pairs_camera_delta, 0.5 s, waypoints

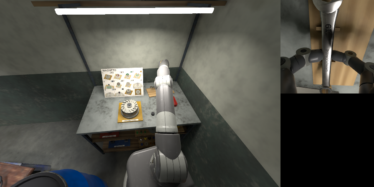R 224 -78 1082, 0 71 71, 23 69 -69, 13, tips 0 -20 157, 30 125 156, 0 17 159, -30 126 156. Camera 752, 0 -71 -70

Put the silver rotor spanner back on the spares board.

position x=-1 y=+21 z=+20 grip=-13 thumb thumb_x=+0 thumb_y=+12 thumb_z=-7 index index_x=+0 index_y=+0 index_z=+0 middle middle_x=+0 middle_y=-24 middle_z=-15 ring ring_x=+0 ring_y=+0 ring_z=+0
